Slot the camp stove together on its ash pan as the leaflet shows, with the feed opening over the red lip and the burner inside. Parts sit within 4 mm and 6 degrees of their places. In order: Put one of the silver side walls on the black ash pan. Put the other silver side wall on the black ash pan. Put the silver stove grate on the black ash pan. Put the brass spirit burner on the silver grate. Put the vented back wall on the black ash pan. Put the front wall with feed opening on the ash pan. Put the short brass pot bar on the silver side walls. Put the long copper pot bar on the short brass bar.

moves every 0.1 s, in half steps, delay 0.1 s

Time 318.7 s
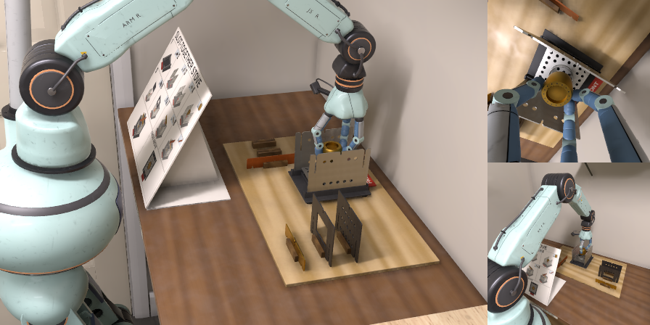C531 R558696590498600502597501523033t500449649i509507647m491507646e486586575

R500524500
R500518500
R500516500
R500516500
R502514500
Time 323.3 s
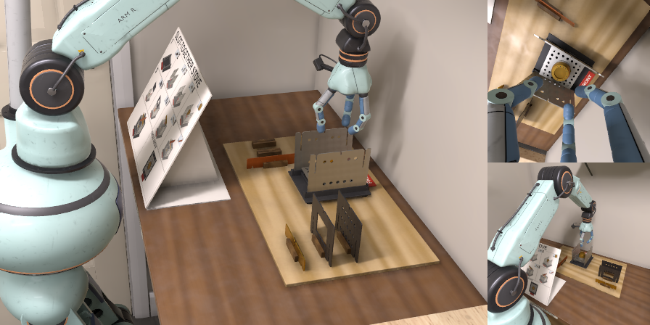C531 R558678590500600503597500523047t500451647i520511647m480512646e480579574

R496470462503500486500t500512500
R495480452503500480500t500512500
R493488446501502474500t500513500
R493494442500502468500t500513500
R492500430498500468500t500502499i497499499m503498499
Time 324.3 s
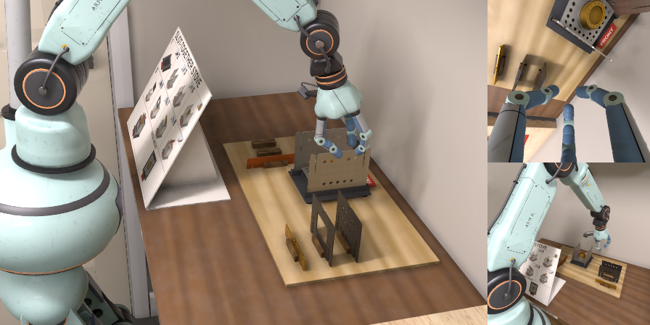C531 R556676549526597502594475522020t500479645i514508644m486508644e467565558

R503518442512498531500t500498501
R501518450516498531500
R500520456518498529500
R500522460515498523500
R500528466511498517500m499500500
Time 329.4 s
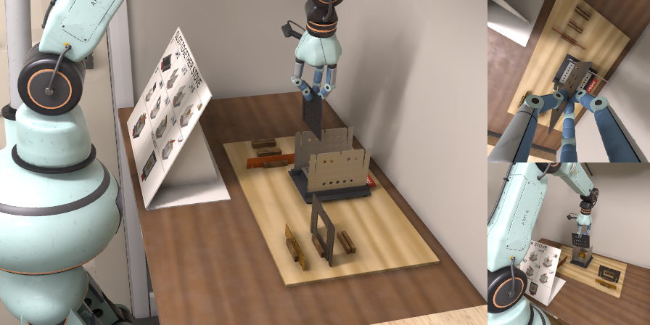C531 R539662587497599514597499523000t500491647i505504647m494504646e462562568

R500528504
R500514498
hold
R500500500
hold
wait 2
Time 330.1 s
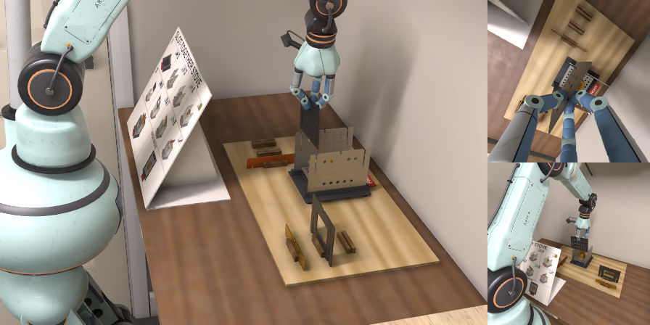C531 R539666588497599515597500523000t500491647i505504647m494504646e464563568

R500504498502500500500
R500508498504500502500
R502516498504500502500
R502522500
R500530502
R498536500
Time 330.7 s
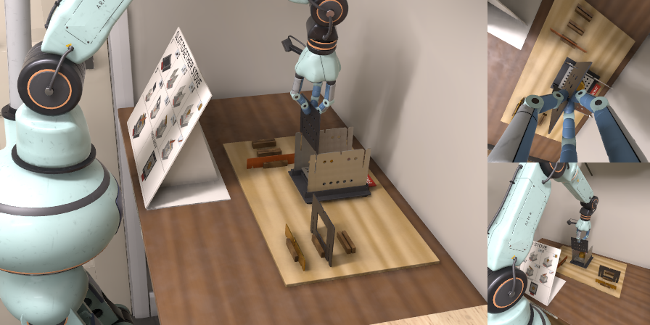C531 R540670587496598517597500523000t500491647i505504647m494504646e467565568

R498538500
R500534500
R500526500
R500518500
R500514500
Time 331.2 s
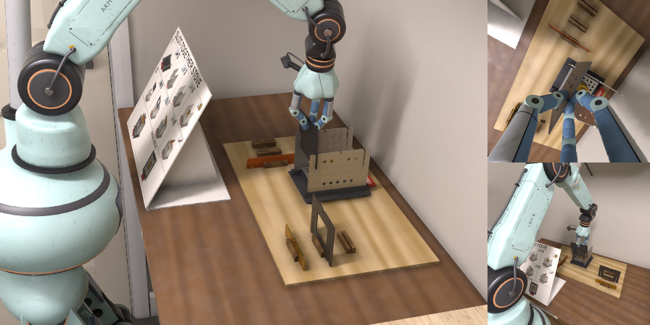C531 R539679587496598517597500523000t500491647i505504647m494504646e470568569

R500510500
R502506498
R502506494
R502508494502500500500
R500512496504500502500
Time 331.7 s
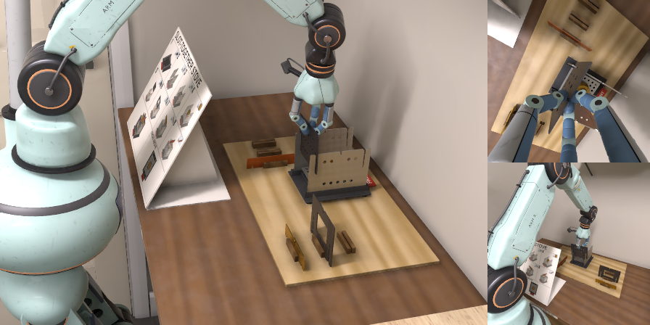C531 R540682586496598518597500523000t500491647i505504647m494504646e471569568

R500520496506500502500
R502526496506500504500
R502530498504500504500
R500530500
R500524500500500502500
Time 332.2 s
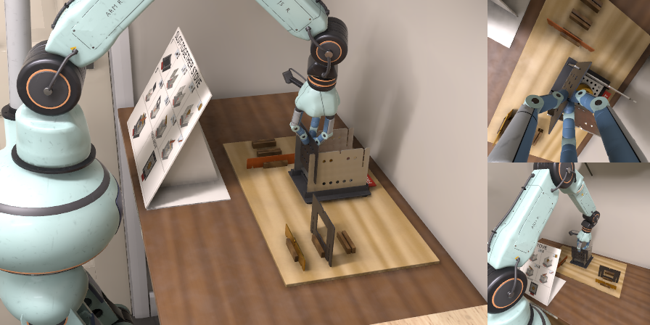C531 R540688586494597521597501523000t500491647i505504647m494504646e475573567

R500520500
R500514500500500498500
R500510500
hold
hold
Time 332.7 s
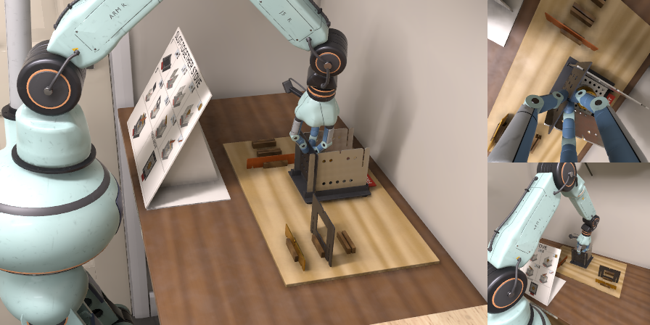C531 R540692586494597521597501523000t500491647i505504647m494504646e477574567

R500500500500500498500
hold
hold
Rt500511494i486491491m513492492
R500496500t500504498i495497497m504497497
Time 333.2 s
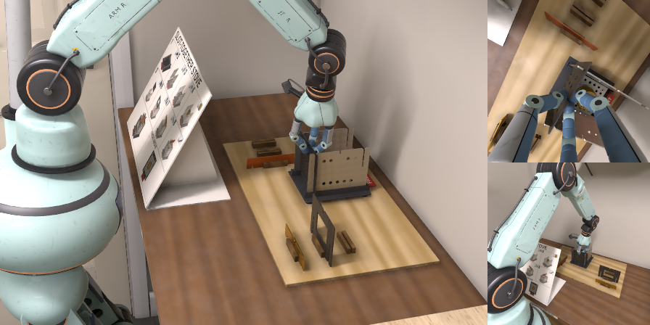C531 R540692586495598521597500523000t500491647i505504647m494504646e477574567

R500484500t500499500i501500500m499501500
R500470498t500497500i503501500m497501500
R500458492498500496500t500495500i504502500m496502500
R499452484496502492500t500484499i514508500m488507500
R499456476493502484500t500487499i514507499
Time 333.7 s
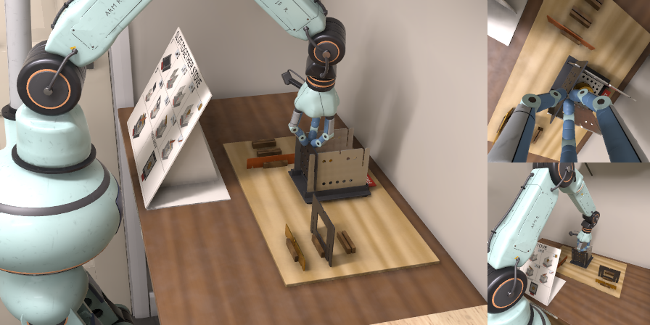C531 R540682583499598519597496522019t500479647i513509647m486508646e472569567

R498464466491502476500t500492499m491505500
R498472456486502471500t500499500i505502500
R497478448482504469500
R499484436482504471500
R502490424483502475500
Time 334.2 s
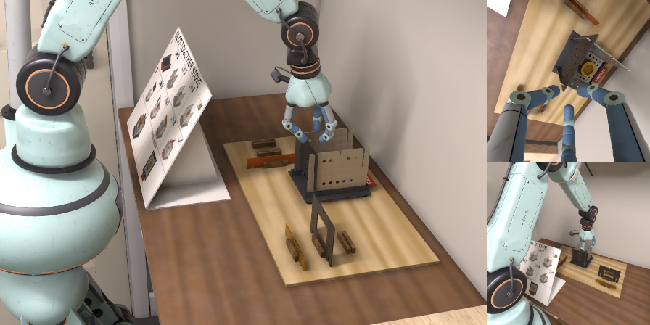C531 R540676570524597507594475522032t500476646i521512647m480512646e458559564

R503496410485502485500
R505502402492502496500
R505510404501500512500
R505514416509500526500
R508516429514498531500
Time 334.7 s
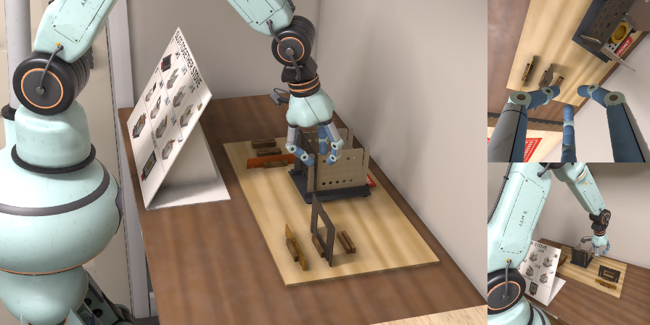C531 R541678543518598505596481522032t500476646i521512647m479512646e461561555

R507516442518498531500
R505520450517498527500
R504522456515498523500
R504530462511498517500
R504536468507500510500
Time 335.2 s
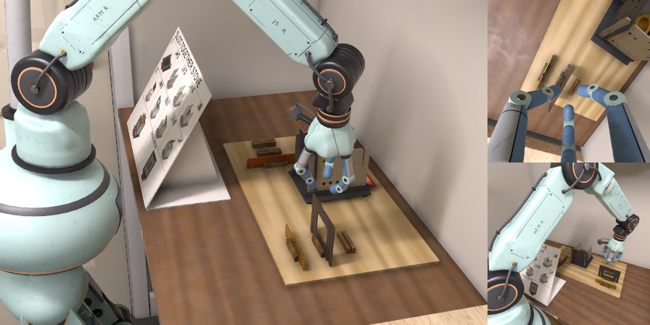C531 R542683532497598519597498523032t500476646i521512647m479512646e475573544

R501534482502500504500
R500526494
R500514500
R500504502
hold
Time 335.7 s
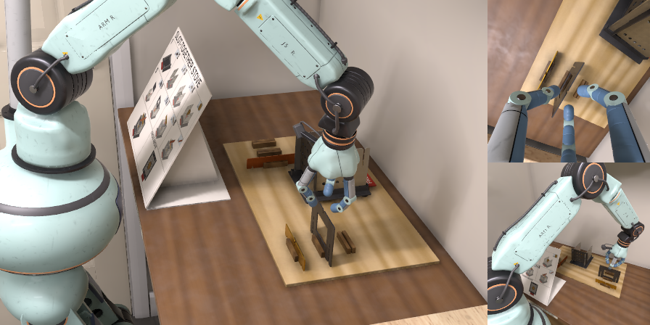C531 R542689529495598520597500523032t500476646i521512647m479512646e478577542

hold
hold
R502512500t500505500i496497500m504498500
R504524500
R502528500t500505500i495497500m504498500
R502526498t500505500i495497500m504497500
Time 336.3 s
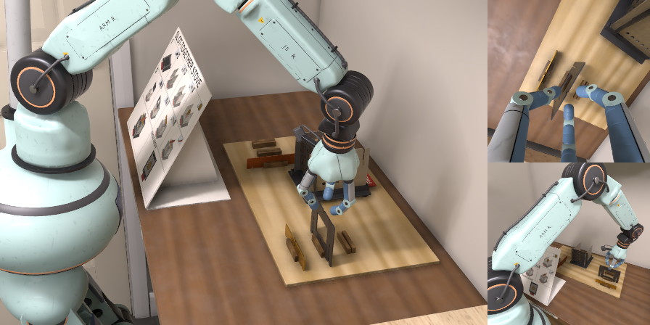C531 R542693529495598520597500523025t500480646i518510647m482510647e479579541

R500522498t500505500i495498500m504497500
R500518500t500505500i495497500m504497500
R500514500t500505500i495497500m504498500
R500510500t500505500i495497500m504498500
R500508500t500505500i495497500m505498500
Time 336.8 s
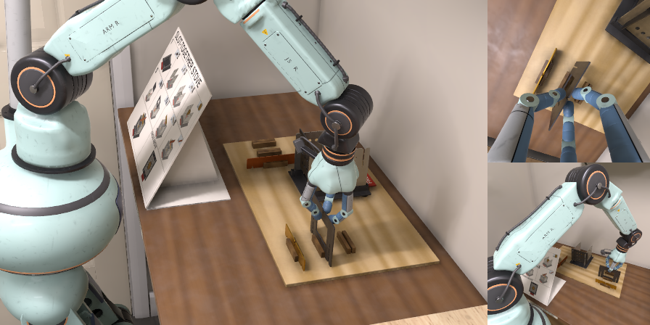C531 R542698529495598520597500523010t500487647i511506647m488507647e481581540

Rt500505500i495497500m505497500
Rt500499500i499499499m505497500
Rt500502499i498498498m501499499
Rt500507496i491494494m507496495
Rt500513493i486491491m512493491
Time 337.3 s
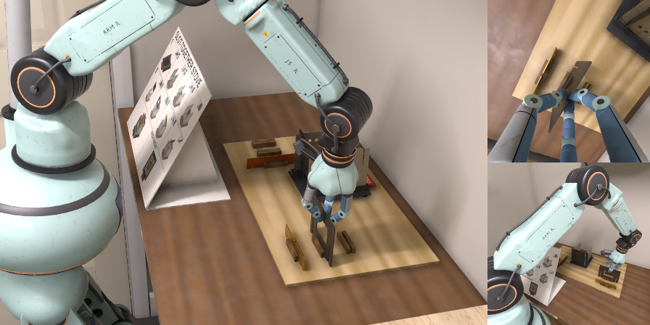C531 R543699529496598520597500523002t500490647i507505646m493505646e481582540

Rt500516491i483489488m516490489
Rt500515492i484489489
R500498500
R500484500
R500468500
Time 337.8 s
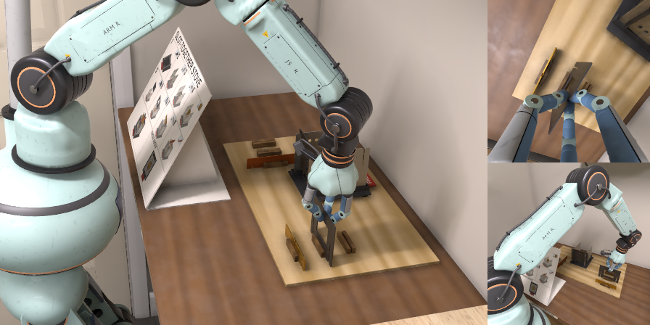C531 R542697529495598520597500523000t500491646i505504646m494504645e481581541

R502452506498500498500
R505442514496502494500
R507442526493502488500
R510448534489500483500
R512450541485500479500
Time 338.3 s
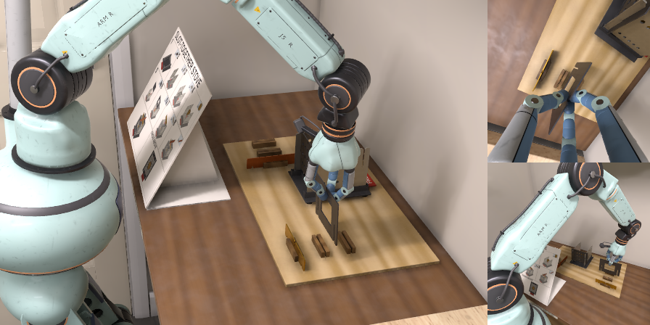C531 R544683534504599514597493522000t500491646i505504646m494504645e473571547

R515450549483502475500
R519448559484504471500i486488489
R522448567487502473500
R526450573493500480500
R530450580499500490500
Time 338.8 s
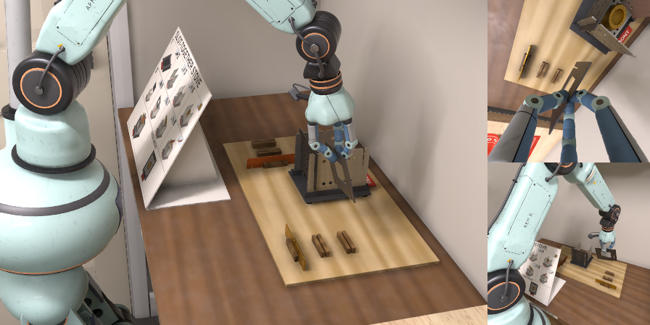C531 R551668551528596501594473523000t500491646i505504646m494504645e461560558

R533456582506500498500
R534460582508498504500
R534466580511498513500
R534472580515498523500
R534482574516496529500
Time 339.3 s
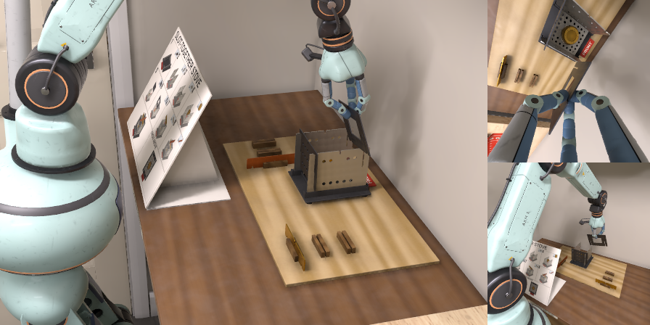C531 R560658574519598509595479522000t500491646i506504646m494504645e466564565

R532490566516496529500
R529502563513498525500
R525512557509498520500
R518528543507498514500
R512538527504500508500i486488490
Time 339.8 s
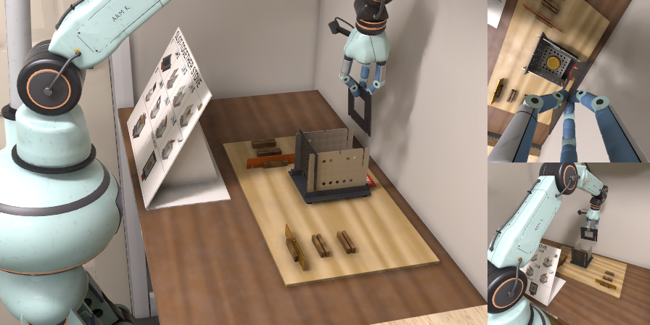C531 R566659590498598519597498523000t500491646i506504646m494504645e483581569

R507536514
R502526504
hold
hold
R500500500
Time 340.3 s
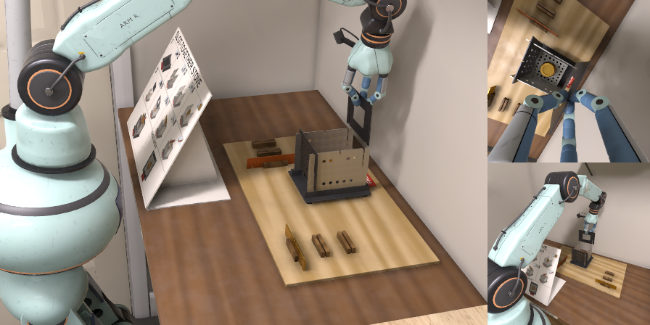C531 R567666592496598520597500523000t500491646i506504646m494504645e485584570

hold
hold
hold
R500506498502500502500i487488490m515490489
R498514496504502504500
R498518498
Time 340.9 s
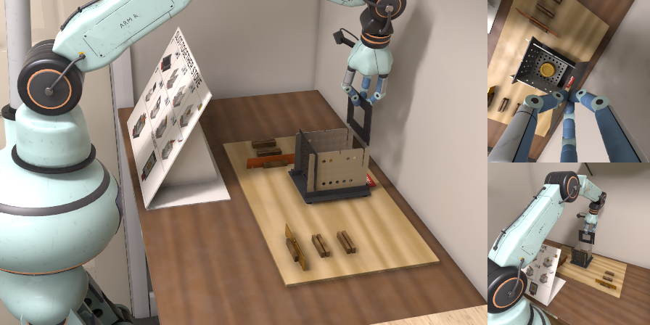C531 R567667592495598521597500523000t500491646i506504646m494504645e486585569

R500520500
R500528500
R500536500
R500540498
R500540500
